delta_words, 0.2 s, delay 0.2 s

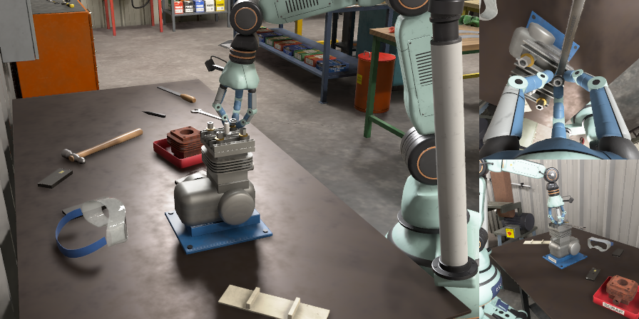R -14 452 1227, -12 99 3, 91 9 40, 18, tips 0 -19 147, 15 8 147, -13 6 146. Base. Camera 711, 0 41 91, 100 0 0

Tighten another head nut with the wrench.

R right 0 tipaway 0 open 10t500497500i504502500m495504501 B500500500
